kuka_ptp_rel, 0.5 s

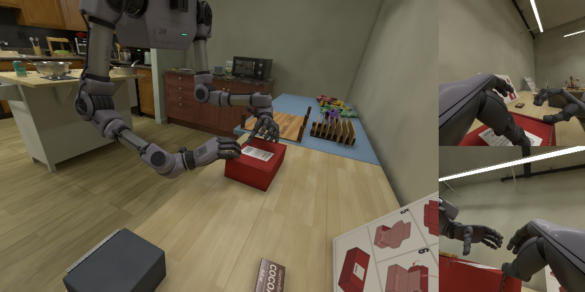R joints -15 11 90 144 -49 -115, 418 -107 931, 66 69 -29, 40 0 92, 26, tips 15 26 125, 22 67 125, 5 67 125, -13 68 122, -32 68 109. L joints 6 -3 93 79 -73 -44, 459 -4 957, -10 -82 -56, -64 48 -60, 92, tips 15 6 125, 25 -101 125, 5 -102 125, -16 -101 122, -39 -99 105. Torso joints 554. Base. Camera 640 -673 1241, -40 81 -44, 88 47 7

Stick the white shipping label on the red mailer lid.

R: PTP_REL {A1 0.48, A2 -0.18, A3 -1.94, A4 0.48, A5 -1.24, A6 -1.01}
R: GRIP(26.1)
L: PTP_REL {A1 11.35, A2 0.93, A3 -14.49, A4 9.91, A5 -5.94, A6 -22.73}
L: GRIP(93.3)
